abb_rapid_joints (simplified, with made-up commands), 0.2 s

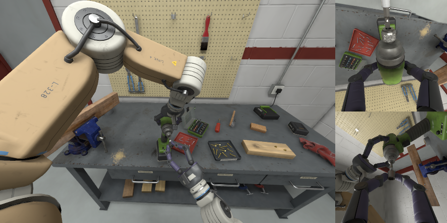R joints 57 1 -121 86 62 -10 -95, 373 165 270, 46 83 31, -36 49 -79, 11, tips 0 -13 145, 0 14 146. L joints 129 3 -130 89 -75 20 108, 476 239 277, 25 37 -89, -57 80 17, 51, tips 0 34 146, 0 -34 147. Torso joints 559. Camera 100 42 627, 74 38 -55, 45 -89 0
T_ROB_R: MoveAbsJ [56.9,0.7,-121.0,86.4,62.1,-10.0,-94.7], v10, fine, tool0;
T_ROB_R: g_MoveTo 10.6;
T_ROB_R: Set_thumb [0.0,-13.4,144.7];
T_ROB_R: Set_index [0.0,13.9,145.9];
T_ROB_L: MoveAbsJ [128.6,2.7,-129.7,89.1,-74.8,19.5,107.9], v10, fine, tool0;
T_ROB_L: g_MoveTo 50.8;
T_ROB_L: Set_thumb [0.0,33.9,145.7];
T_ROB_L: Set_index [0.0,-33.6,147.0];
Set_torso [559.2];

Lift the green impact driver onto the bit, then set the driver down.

T_ROB_R: MoveAbsJ [57.0,0.3,-120.5,85.2,61.4,-9.8,-93.7], v30, fine, tool0;
T_ROB_R: g_MoveTo 0.3;
T_ROB_R: Set_thumb [0.0,11.7,131.6];
T_ROB_R: Set_index [0.0,-24.3,121.5];
T_ROB_L: MoveAbsJ [129.0,2.3,-129.6,88.8,-75.3,20.1,107.6], v20, fine, tool0;
T_ROB_L: g_MoveTo 35.9;
T_ROB_L: Set_thumb [0.0,5.2,136.4];
T_ROB_L: Set_index [0.0,11.6,127.0];
